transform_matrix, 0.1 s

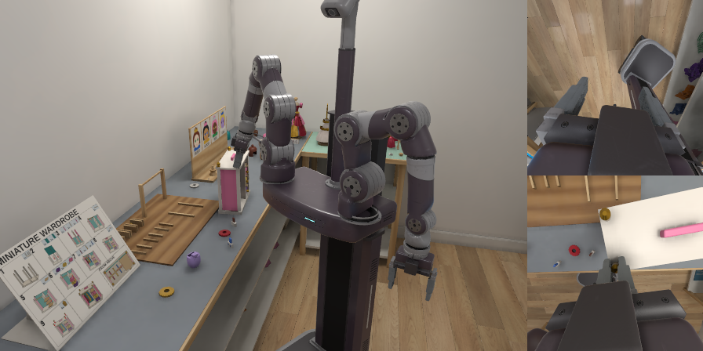R 22 -490 241, 18 -20 -96, -74 -68 1, 14. L 43 374 108, 0 0 -100, 33 -94 1, 94. Base. Camera 989 863 867, -59 -71 -38, -77 64 -1
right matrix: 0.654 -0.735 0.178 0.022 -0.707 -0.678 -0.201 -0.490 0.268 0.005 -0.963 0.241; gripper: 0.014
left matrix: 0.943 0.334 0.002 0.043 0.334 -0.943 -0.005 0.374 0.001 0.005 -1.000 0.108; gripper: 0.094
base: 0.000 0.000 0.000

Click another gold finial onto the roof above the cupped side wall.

right matrix: 0.653 -0.736 0.179 0.023 -0.708 -0.677 -0.201 -0.489 0.270 0.004 -0.963 0.240; gripper: 0.028
left matrix: 0.943 0.334 0.002 0.043 0.334 -0.943 -0.006 0.374 0.000 0.006 -1.000 0.107
